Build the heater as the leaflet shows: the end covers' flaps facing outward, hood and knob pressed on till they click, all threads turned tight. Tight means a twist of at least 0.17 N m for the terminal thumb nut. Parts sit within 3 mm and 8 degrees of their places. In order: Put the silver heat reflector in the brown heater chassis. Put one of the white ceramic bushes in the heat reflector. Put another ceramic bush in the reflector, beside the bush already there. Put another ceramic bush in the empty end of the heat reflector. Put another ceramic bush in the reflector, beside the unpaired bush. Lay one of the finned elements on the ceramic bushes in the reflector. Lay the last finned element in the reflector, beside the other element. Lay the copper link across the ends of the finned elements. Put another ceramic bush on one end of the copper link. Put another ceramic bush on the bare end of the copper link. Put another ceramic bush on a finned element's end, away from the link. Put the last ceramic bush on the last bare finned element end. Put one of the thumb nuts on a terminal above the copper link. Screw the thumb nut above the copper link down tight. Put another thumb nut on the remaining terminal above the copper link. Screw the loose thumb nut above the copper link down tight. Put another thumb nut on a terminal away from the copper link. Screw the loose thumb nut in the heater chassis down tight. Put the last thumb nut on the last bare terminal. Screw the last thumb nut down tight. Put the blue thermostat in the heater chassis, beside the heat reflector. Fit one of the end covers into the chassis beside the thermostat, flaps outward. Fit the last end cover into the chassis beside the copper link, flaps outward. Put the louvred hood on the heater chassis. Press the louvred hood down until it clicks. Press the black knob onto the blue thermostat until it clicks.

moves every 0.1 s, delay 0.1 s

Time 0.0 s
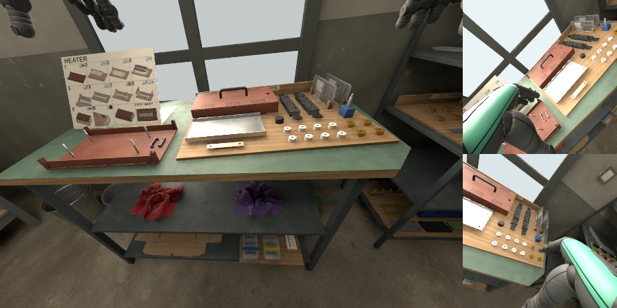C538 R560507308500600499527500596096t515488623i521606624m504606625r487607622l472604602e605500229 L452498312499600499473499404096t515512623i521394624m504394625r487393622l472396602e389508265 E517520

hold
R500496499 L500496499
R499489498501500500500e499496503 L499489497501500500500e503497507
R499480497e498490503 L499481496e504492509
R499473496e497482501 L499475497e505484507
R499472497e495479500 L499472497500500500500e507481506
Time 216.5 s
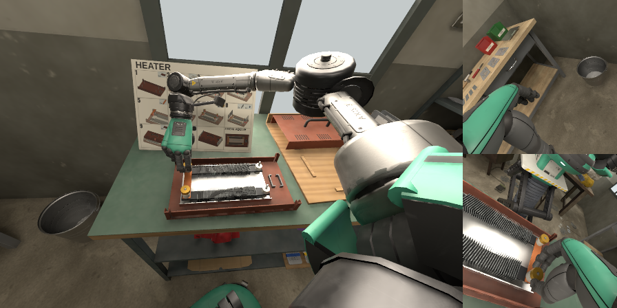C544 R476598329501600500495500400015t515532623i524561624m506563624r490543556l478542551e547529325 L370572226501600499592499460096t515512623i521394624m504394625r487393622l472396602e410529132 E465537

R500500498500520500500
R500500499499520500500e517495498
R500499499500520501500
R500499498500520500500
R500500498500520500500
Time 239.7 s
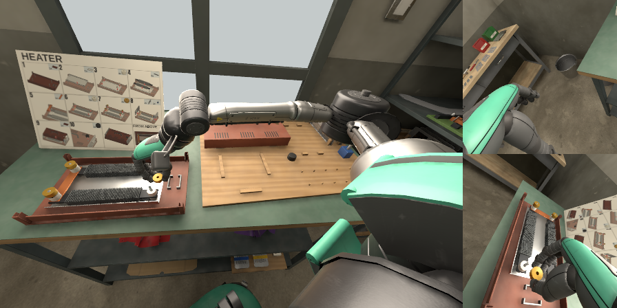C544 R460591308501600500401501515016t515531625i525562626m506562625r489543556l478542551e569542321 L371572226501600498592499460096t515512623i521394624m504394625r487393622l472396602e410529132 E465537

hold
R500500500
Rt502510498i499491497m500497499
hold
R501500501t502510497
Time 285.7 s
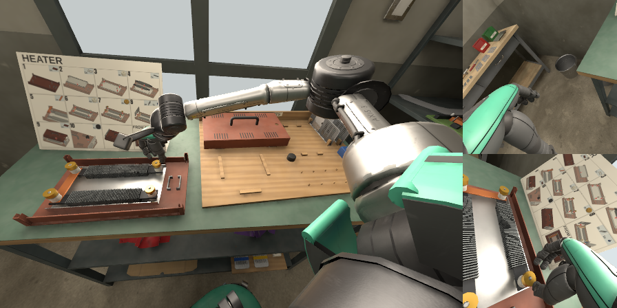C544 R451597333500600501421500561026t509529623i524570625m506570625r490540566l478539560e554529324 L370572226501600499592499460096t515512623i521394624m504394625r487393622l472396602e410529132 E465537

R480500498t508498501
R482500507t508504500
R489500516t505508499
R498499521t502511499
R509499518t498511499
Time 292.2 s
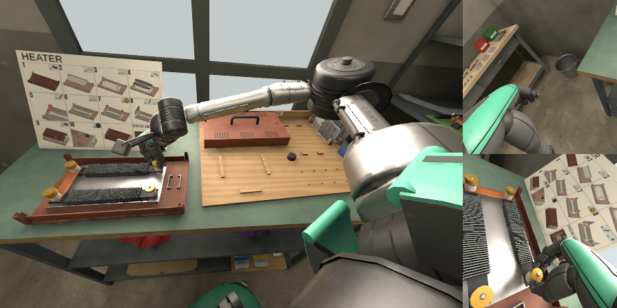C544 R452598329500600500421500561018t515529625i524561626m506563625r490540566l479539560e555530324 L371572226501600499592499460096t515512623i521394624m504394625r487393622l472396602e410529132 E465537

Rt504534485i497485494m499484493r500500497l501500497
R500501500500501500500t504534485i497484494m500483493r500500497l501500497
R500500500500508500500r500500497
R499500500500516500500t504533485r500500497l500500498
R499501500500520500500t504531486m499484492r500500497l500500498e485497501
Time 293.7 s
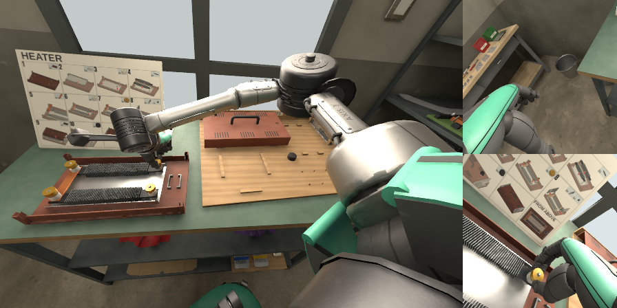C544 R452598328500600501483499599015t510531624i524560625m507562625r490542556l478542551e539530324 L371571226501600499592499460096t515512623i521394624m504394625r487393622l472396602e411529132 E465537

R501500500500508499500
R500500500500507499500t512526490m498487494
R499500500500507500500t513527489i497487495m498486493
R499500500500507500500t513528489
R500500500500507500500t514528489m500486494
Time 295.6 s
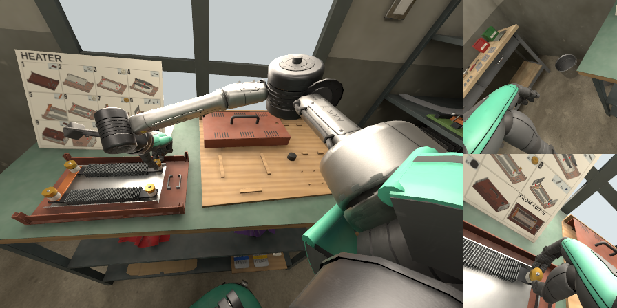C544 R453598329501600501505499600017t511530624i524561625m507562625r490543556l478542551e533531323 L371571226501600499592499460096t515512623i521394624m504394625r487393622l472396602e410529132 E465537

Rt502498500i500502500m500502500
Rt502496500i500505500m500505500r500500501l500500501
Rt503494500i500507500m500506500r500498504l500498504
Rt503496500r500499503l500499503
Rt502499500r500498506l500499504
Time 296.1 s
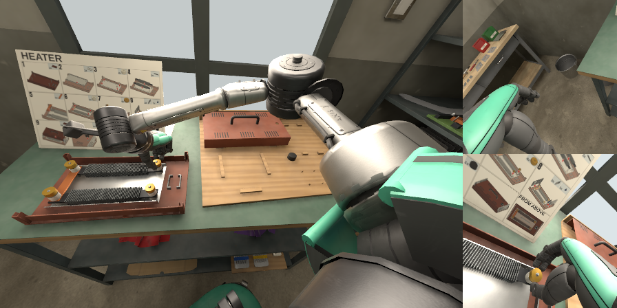C544 R453597329501600501505499600027t512525624i524567625m507567625r490542557l478542552e533531323 L371571226501600499592499460096t515512623i521394624m504394625r487393622l472396602e410529132 E465537

R500498499r500499505
R500491499t501501500r500500504l501498504
R503482501t501498500i500503500m500503500r500500502
R517472510500501500500t501497500m500504500r500500502l501499503
R533468520500503500500i500503500
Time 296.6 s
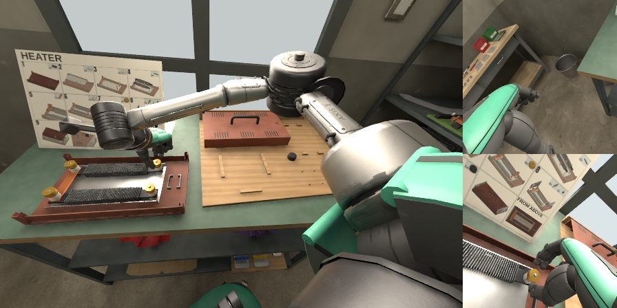C544 R453594329501600501505499600032t515523624i524570625m507570625r490541564l478539558e534529323 L371571226501600499592499460096t515512623i521394624m504394625r487393622l472396602e410529132 E465537

R548475528500505500500r500500502
R557485532500507500500
R562494534500510500500
R563498533500512500500
R563499532500514499500
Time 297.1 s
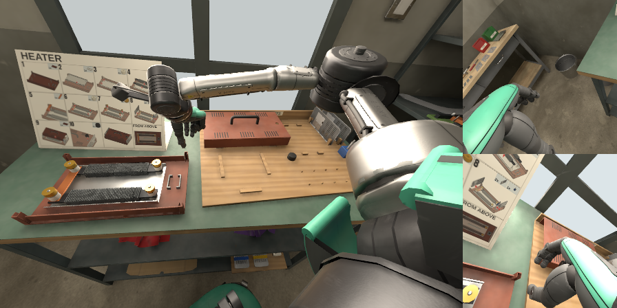C544 R477583343500600501516499599037t515521624i524573625m507574625r490541566l479539559e559526323 L371571226501600499592499460096t515512623i521394624m504394625r487393622l472396602e410529132 E465537

R563500530499515499500
R564500528499517499500
R565500527500519499500
R566500524501520500500
R567500521500521500500
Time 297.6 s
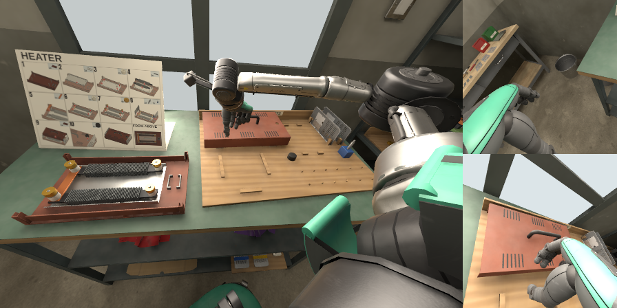C544 R511583359500600500543500590037t515521624i524573625m507574625r490541566l479539559e583530316 L371571226501600499592499460096t515512623i521394624m504394625r487393622l472396602e410529132 E465537

R568500519500522499500
R568499517500522499500
R569499513500522499500
R570500510500522500500
R570500507500522500500
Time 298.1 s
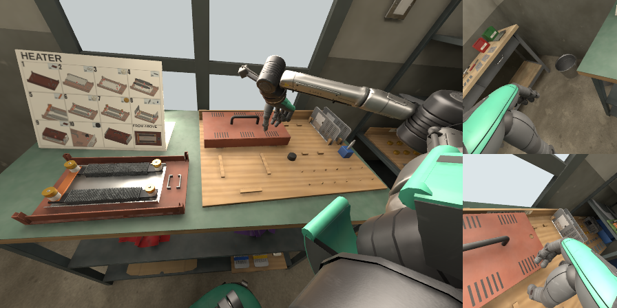C544 R547583368500600500574500567037t515521624i524573625m507574625r490541566l479539559e599534304 L371571226501600499592499460096t515512623i521394624m504394625r487393622l472396602e410529132 E465537

R570500504500521499500
R570500500500519499500e518508475
R570499498500517499500e517511475 Le499503500
R570499496500515499500
R569499495501513500500
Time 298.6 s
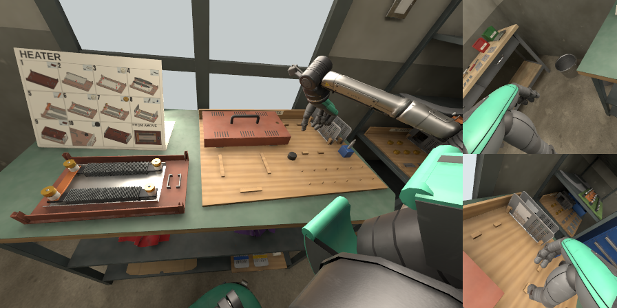C544 R580582370500600499592500539037t515521624i524573625m507574625r490541566l479539559e610538291 L371571225501600499592499460096t515512623i521394624m504394625r487393622l472396602e410529132 E465537

R571501492500511499500
R568500492500509499500
R560505492500506499500e507508481
R549510493500504500500 Le501497500
R529511496
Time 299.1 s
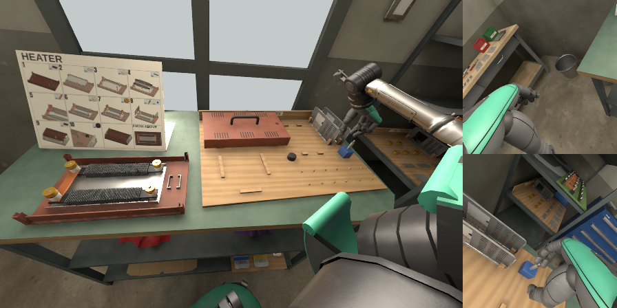C544 R619583367500600499598500518038t515521624i524573625m507574625r490541566l479539559e615542279 L371571226501600499592499460096t515512623i521394624m504394625r487393622l472396602e410530132 E465537

R510508499
R500504500501500499500
hold
hold
hold
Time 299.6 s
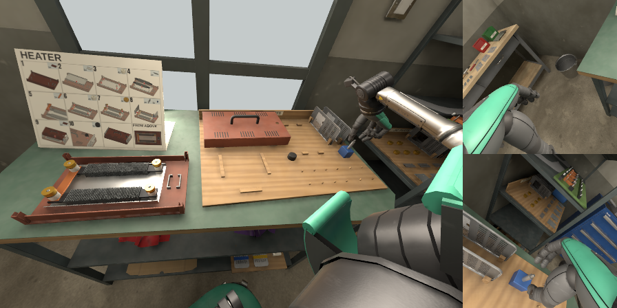C544 R627587365501600500599499516038t515521624i524573625m507574625r490541566l479539559e617543276 L371571225501600499592499460096t515512623i521394624m504394625r487393622l472396602e411529132 E465537

R499507501
R499514501
R499520501
R500523501
R500525500
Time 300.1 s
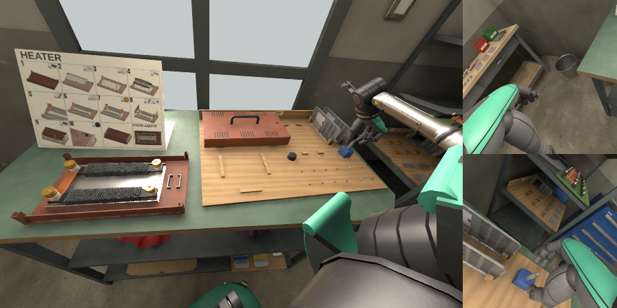C544 R627592366501600500599499516038t515521624i524573625m507574625r490541566l479539559e616542277 L371571225501600499592499460096t515512623i521394624m504394625r487393622l472396602e411529132 E465537

R500523499t500502500i500497500m500497500
R500516499t500505500i500495500m500495500
R500508500m500495500
R500503501500500500500i500495500m500495500
R500501500t500503500i500495500m500495500
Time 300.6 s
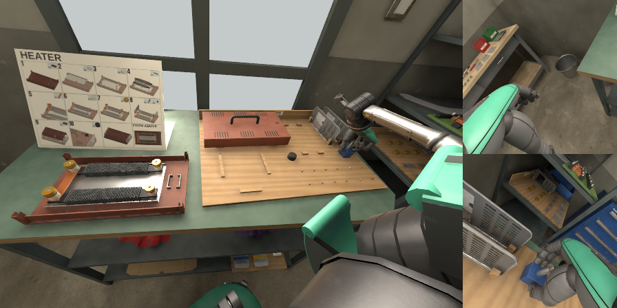C544 R627602366501600500599499516030t515525624i524569625m507569625r490541566l479539559e616542277 L371571225501600499592499460096t515512623i521394624m504394625r487393622l472396602e410529132 E465537

Rt500499500i500498500m500499500
Rt500507498i499498499m499497498r500500499
Rt501516496i499495498m499494497r500500497l500500498
Rt502522493i499491497m499491496l501500497
R500500500t502520495r500500497
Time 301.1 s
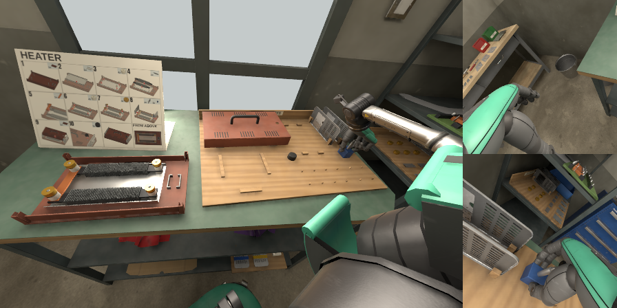C544 R627602366501600500599499516026t515526624i524567625m506567625r490541565l479539559e616542278 L371571225501600499592499460096t515512623i521394624m504394625r487393622l472396602e410529132 E465537

Ri499490498m500490497r500500497l501501497
R500497500r500500497
R500491500r500500497l500500498
R491485494500501500500t501519494r500500497l500500498e501503495
R475480482500503500500e503505491
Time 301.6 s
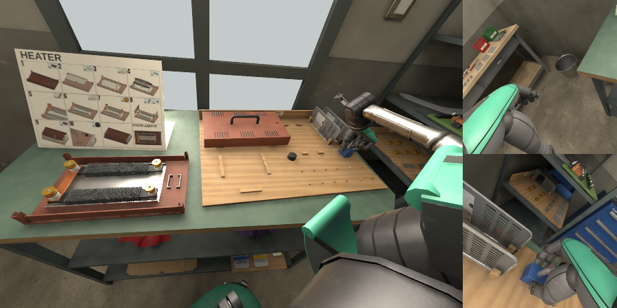C544 R627601366501600499599499516025t515527624i524567625m506567625r490541561l479540555e616542277 L371571225501600499592499460096t515512623i521394624m504394625r487393622l472396602e410529132 E465537

R459483472500508499500r500501497l500501498e503503491
R450490466500515499500e501498499
R445496464500520500500e498489507 Le500500500
R444499463499524501500r499501499l500501499e496482515 Le500500500
R449501466498525501500e493481520
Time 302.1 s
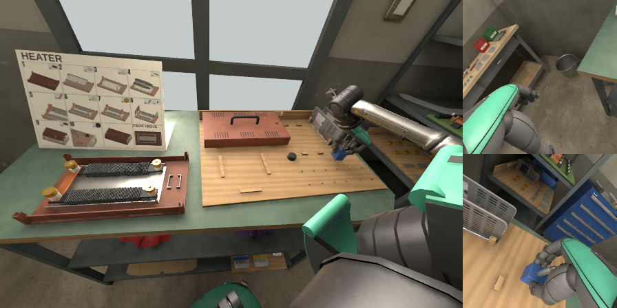C544 R606594352502600501600498497025t515527624i524567625m506567625r491541557l479541552e617542275 L371571226501600499592499460096t515512623i521394624m504394625r487393622l472396602e410529132 E465537

R457500473499524501500e490479522
R463500479499524500500t502519494i498490497r500501499e489476523
R465501480499524500500e487479523
R462500480499527501500e487484521
R459500479499529501500e487494521
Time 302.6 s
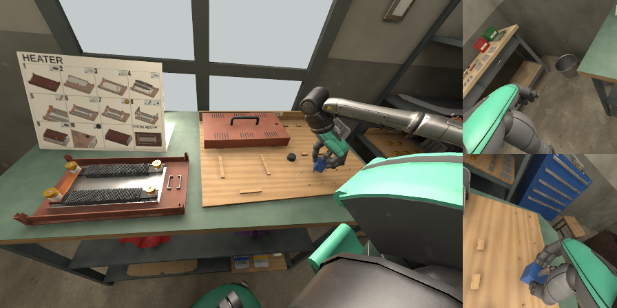C544 R584595338502600500589499455025t515527624i523567625m506567625r490543556l478542551e612531286 L370572226501600499592499460096t515512623i521394624m504394625r487393622l472396602e410529132 E465537

R455500479499533501500e487502520
R448500477500540501500
R442502475499547501500
R439499479499550501500
R439499482499550501500
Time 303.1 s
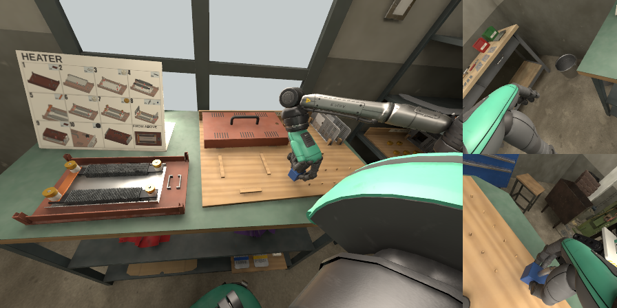C544 R559595326501600500543499410025t515527624i523567625m506567625r490543556l478542551e606533296 L371572226501600499592499460096t515512623i521394624m504394625r487393622l472396602e410529132 E465537

R438499484500550501500
R437500485500551501500
R436500488500551502500
R434499492500549502500
R433499495500546502500
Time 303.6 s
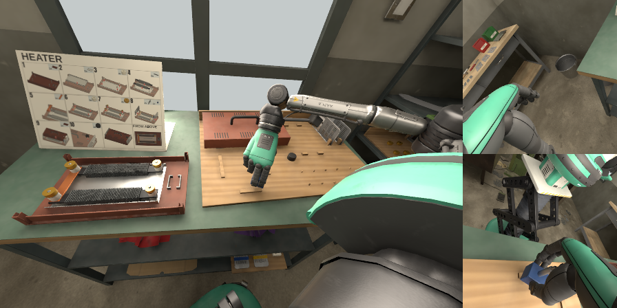C544 R527595318502600499456500410025t515527624i523567625m506567625r490543556l478542551e603537300 L371572226501600499592499460096t515512623i521394624m504394625r487393622l472396602e410529132 E465537

R432499498500543502500
R431499500500538502500
R431499502501534502500
R431499503501529501500
R434500503501523501500e454525525
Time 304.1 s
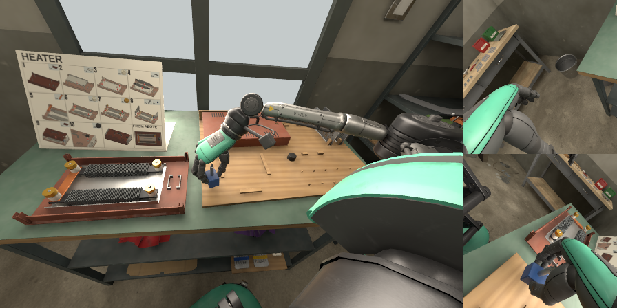C544 R492595317501600499408501461025t515527624i523567625m506567625r490543556l478542551e593547308 L371572226501600499592499460096t515512623i521394624m504394625r487393622l472396602e410529132 E465537

R442505503501515502500
R455509503501508502500
R476507502
R492502501
R499499500500501501500
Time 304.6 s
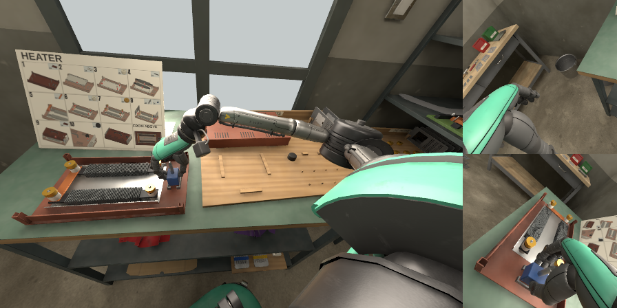C544 R467598318501600499401500484025t515527624i523567625m506567625r490543556l478542551e574557317 L371572226501600498592499460096t515512623i521394624m504394625r487393622l472396602e411529132 E465537

hold
R500500500
R500500501500500499500
R499499502497501496500t501519494
R498499503494502493500
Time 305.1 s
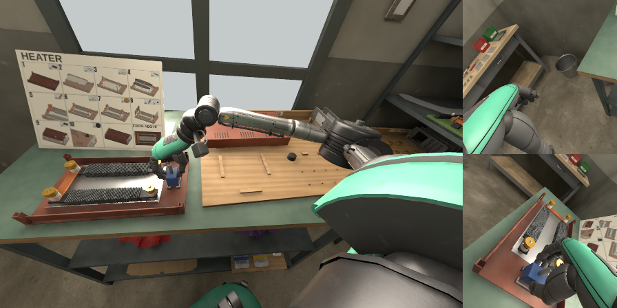C544 R467598318500600499401500485025t515527624i523567625m506567625r490543556l478542551e573557317 L371571226501600499592499460096t515512623i521394624m504394625r487393622l472396602e410529132 E465537

R498501503493502492500
R498503501494500493500
R499504500497500496500
R500504500
R499503501
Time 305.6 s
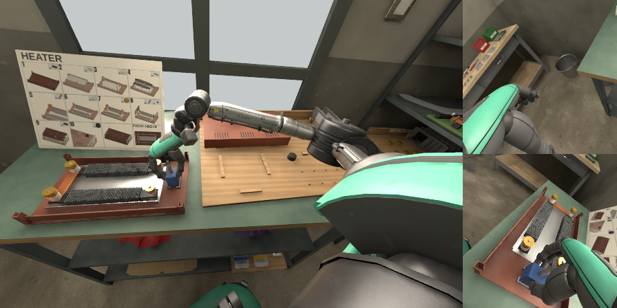C544 R466599319512599489401510486025t515527624i523567625m506567625r490543556l478542551e567558319 L371572226501600499592499460096t515512623i521394624m504394625r487393622l472396602e411529132 E465537

R498501502
R498500502502500502500
R500500500504500505500
R502501499505500506500
R502501498505500507500
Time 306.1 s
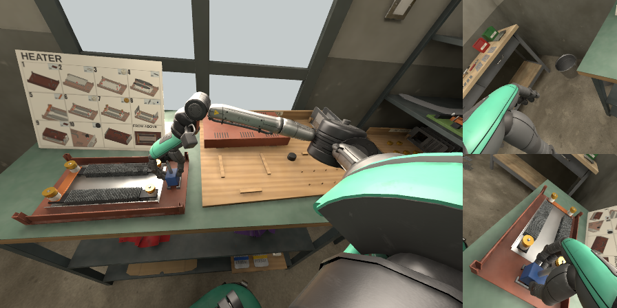C544 R466600320509599492401508487025t515526624i523566625m506566625r490543556l478542551e568558318 L371571226501600499592499460096t515512623i521394624m504394625r487393622l472396602e410529132 E465537

R502502498505500507500
R502502498505500506500
R502503499503500504500
R501504499
R501505499
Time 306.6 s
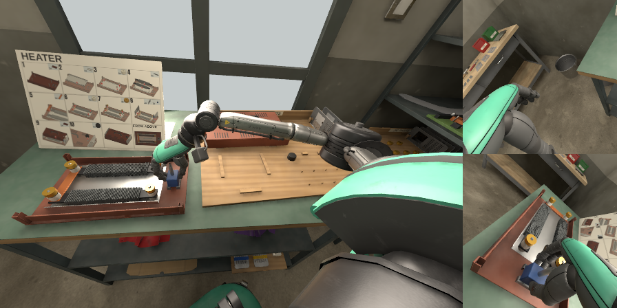C544 R466601319498600500401498487025t515527624i523566625m506566625r490543556l478542551e574558316 L371571226501600499592499460096t515512623i521394624m504394625r487393622l472396602e410529132 E465537

R501505499
hold
hold
Rt500515496i500493498m500493497
R500500500t500505499i500498499m500498499
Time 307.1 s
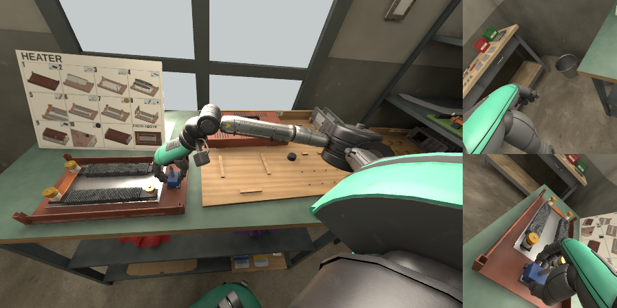C544 R467603319498600500401498487025t515527624i523566625m506566625r490543556l478542551e575559316 L371571226501600499592499460096t515512623i521394624m504394625r487393622l472396602e410529132 E465537

Rt500499500i500501500m500501500
Rt500499500i499501500m500501500
Rt500498500i500502500m500502500
Rt500498500i500502500m500502500
Rt500497500i500503500m500503500
R500496500t500502500i500498500m500497500r500498510l501497508
R500478500t500504500i500496500m500495500
R500459500
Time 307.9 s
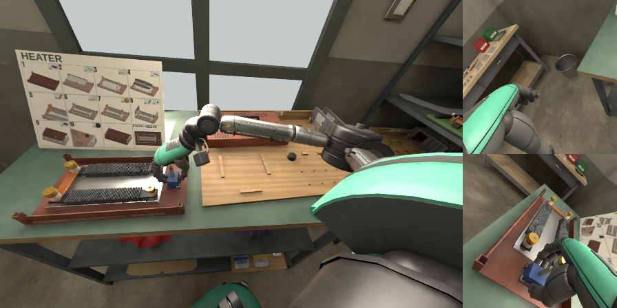C544 R467602318498600500401498487032t515523624i523570625m507570625r490542558l479541552e575559316 L371571226501600499592499460096t515512623i521394624m504394625r487393622l472396602e410529132 E465537

R500449500t500499500i500496500m500495500
R500452500t501502500i500499500m500498499
R500470500t501510498i500496499m500495498r500500498l500501499e496488505
R500489500t500504500i500498500m500499500r500499500l500501500
Rt500503501
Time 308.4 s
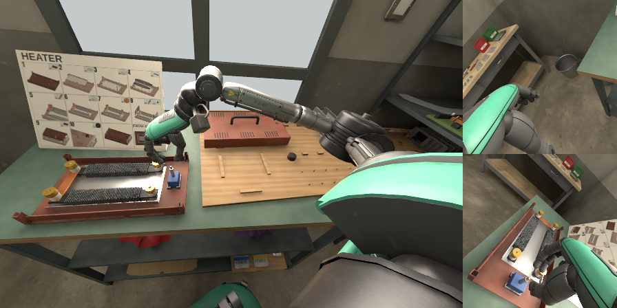C544 R467581319498600500401498487020t515528624i523565625m506563625r490541566l479539559e573552319 L371571226501600499592499460096t515512623i521394624m504394625r487393622l472396602e410529132 E465537

Rt500503500i500498500m500498500r500500501
Rt500500501i501500500m500501500 B500499500
Rm500501500 B497494500
B491485500
Rt500499500 B485474501
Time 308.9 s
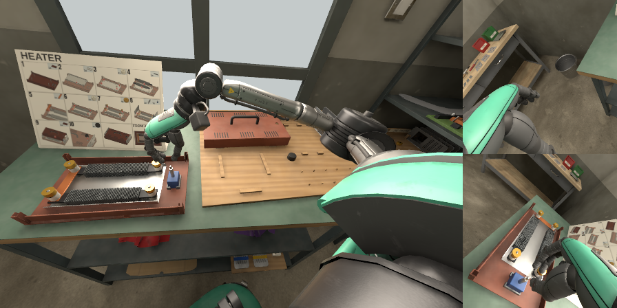C544 R467581319498600500401498487015t515532624i524563625m507562625r490540566l479540559e574552319 L371572226501600499592498460096t515512623i521394624m504394625r487393622l472396602e411529132 E465537

B481466501
B478462501
B478463501
B481467501
B485474500
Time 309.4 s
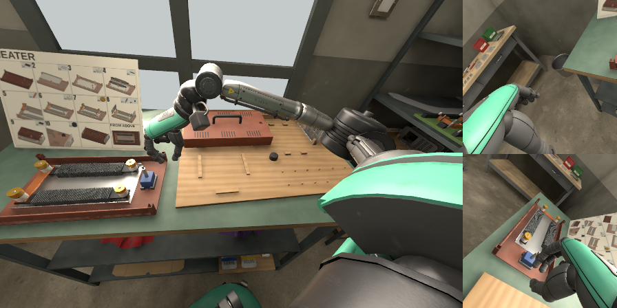C544 R466581319498600500401498487017t515531624i524563625m507563625r490540566l479540559e572552318 L370571226501600499592499460096t515512623i521394624m504394625r487393622l472396602e410529132 E465537

B491484500
hold
hold
hold
hold
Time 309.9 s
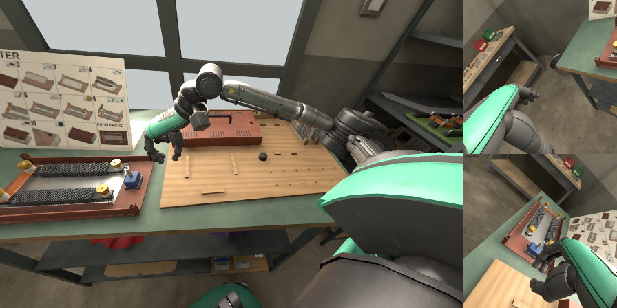C544 R467581319498600500401498487017t515531624i524563625m507563625r490540566l479540559e573552318 L371571226501600499592499460096t515512623i521394624m504394625r487393622l472396602e410529132 E465537

hold
hold
hold
hold
R519494513500495500500
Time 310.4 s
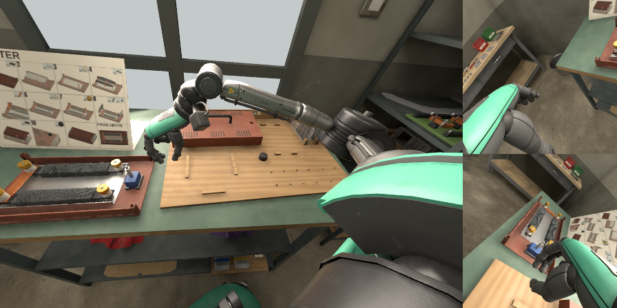C544 R467581319498600500401498487017t515531624i524563625m507563625r490540566l479540559e573552318 L371571226501600499592499460096t515512623i521394624m504394625r487393622l472396602e410529132 E465537

R540489526500489500500
R554491536500481500500i499500500
R558496538500473500500
R559499540500463499500
R558500540500454499500
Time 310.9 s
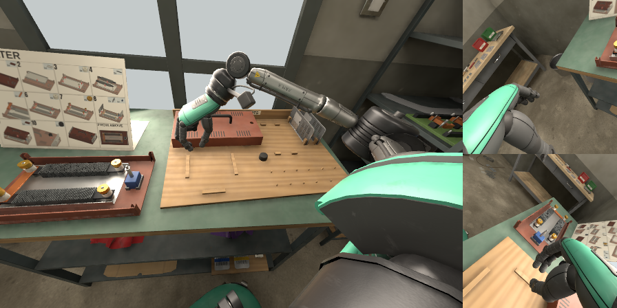C544 R486578332498600500407498463017t515531624i524563625m507563625r490540566l479540559e584548314 L370571226501600499592499460096t515512623i521394624m504394625r487393622l472396602e410529132 E465537

R555500538500449499500
R551499534499450500500
R538499525499460499500e477493512
R525499517500471499500e486482509
R519499513501478498500e493470506
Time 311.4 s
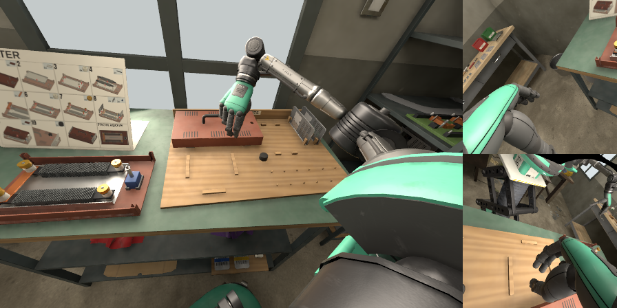C544 R513578350498600498463497407017t515531624i523563625m507563625r490540566l479540559e576547318 L371571226501600499592499460096t515512623i521394624m504394625r487393622l472396602e410529132 E465537

R518499512501480499500e496463504
R519500512500480499500e494463503
R520501513500479499500e490462502
R521500514500478499500e487462501
R522499514501477500500e487466500 Le500499500
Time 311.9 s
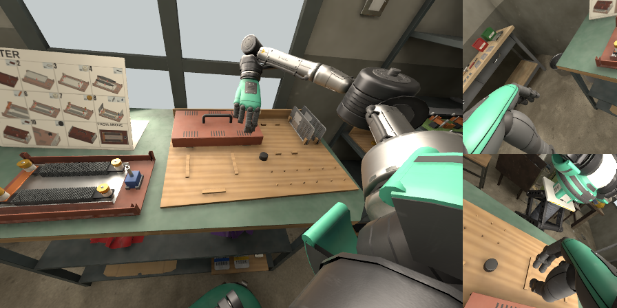C544 R522578357499600498501498400017t515531624i523563625m507563625r490540566l479540559e572530321 L371571225501600499592499460096t515512623i521394624m504394625r487393622l472396602e410529132 E465537

R522500514501477499500e487473499 Le500502500
R526500517500472499500e486477498
R536500524500461499500e489481498
R546500530501452499500e502490497
R551500533501448499500e516498495
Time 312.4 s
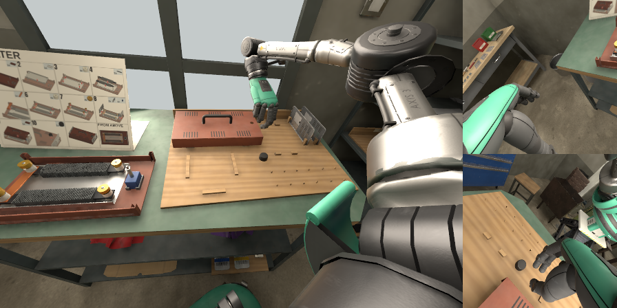C544 R534578365500600498542499409017t515531624i523563625m507563625r490540566l479540559e566516320 L371571226501600499592499460096t515512623i521394624m504394625r487393622l472396602e410529132 E465537

R554501535500449499500e527505492
R556501537500450499500e535514491
R558501538501454499500e541520487
R559501539502461499500e536520487
R556503537502470498500e526519490
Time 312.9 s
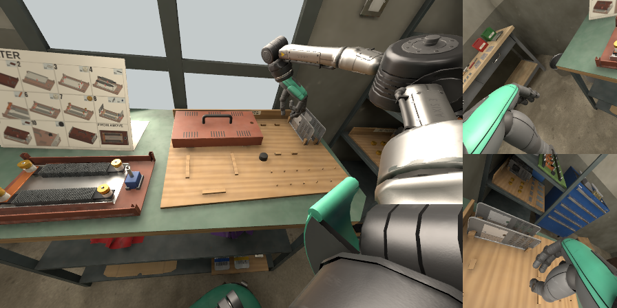C544 R565578385500600498599499484017t515531624i523563625m507563625r490540566l479540559e580520316 L371571226501600499592499460096t515512623i521394624m504394625r487393622l472396602e410529132 E465537

R549508533502481498500e513516496
R537510525502490499500
R520508513
hold
hold
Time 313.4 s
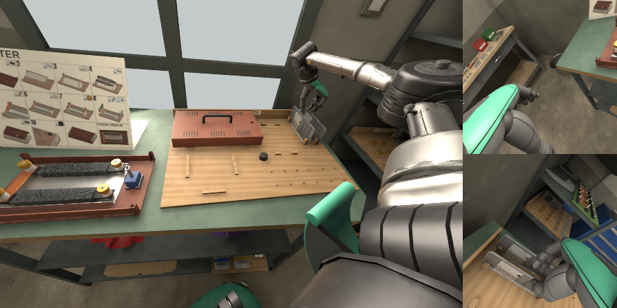C544 R586580399501600499599499516017t515531624i523563625m507563625r490540566l479540559e586525313 L371571225501600499592499460096t515512623i521394624m504394625r487393622l472396602e410529132 E465537

hold
R500507500
R501514500
R501521500e501510499
R501522500t500503500i500498500m500498500
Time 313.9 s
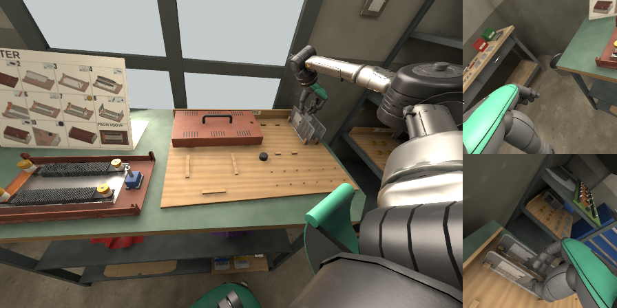C544 R587583399502600500599498516017t515531624i523563625m507563625r490540566l479540559e586526313 L371571226501600499592499460096t515512623i521394624m504394625r487393622l472396602e410529132 E465537

R500517500t500505500i500496500m500495500
R500508500
Rt500505500i500496500m500495500
R500501500t500504500i500496500m500495500
Rt500504500i500496500m500495500
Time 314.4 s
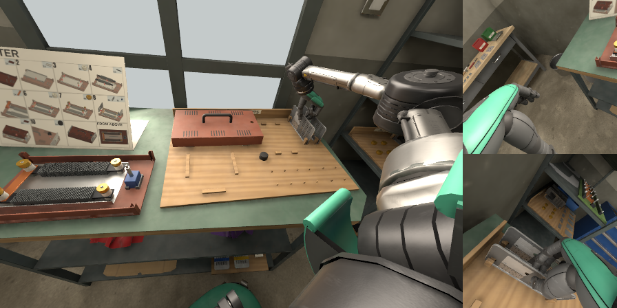C544 R587590399502600500599498516008t515536624i523559625m507558625r490540566l479540559e586529314 L371571225501600499592499460096t515512623i521394624m504394625r487393622l472396602e411529132 E465537

Rt500504500i500496500m500495500
Rt500500499i500495500m499500500
Rt500504498i500499499m500499499
R500499499t501509497i499498499m499497498r500500498l500500498
R500494499t501513496i499498498m500495498r500500497
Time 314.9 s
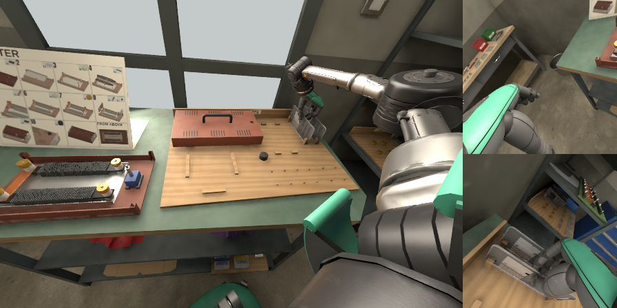C544 R587590399502600500599498516003t515537624i524555626m506554625r490540566l479540559e586529314 L371571225501600499592499460096t515512623i521394624m504394625r487393622l472396602e411529132 E465537

R500487500t501511497i499496499l501500497
R500479500t501509497i499495498r500500497
R498472498r500500497l501501498
R485467488m499495497l500500498
R469466477r500500497l500500498
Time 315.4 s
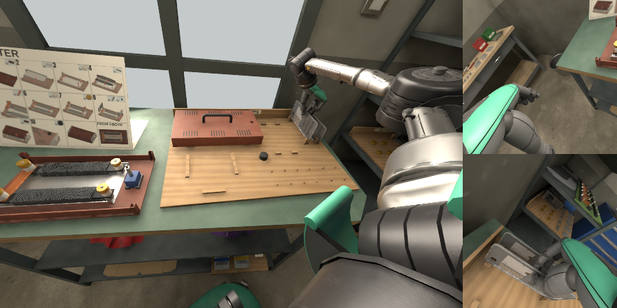C544 R586583399502600500599498516001t515539624i523556625m507554625r490540562l479540556e587527313 L371571225501600499592499460096t515512623i521394624m504394625r487393622l472396602e410529132 E465537

R456474466
R448485459m500496498r500501497l500501498
R443494456e502496497
R442498455499501501500e495492502
R442499455r500501498l500501498e489483504
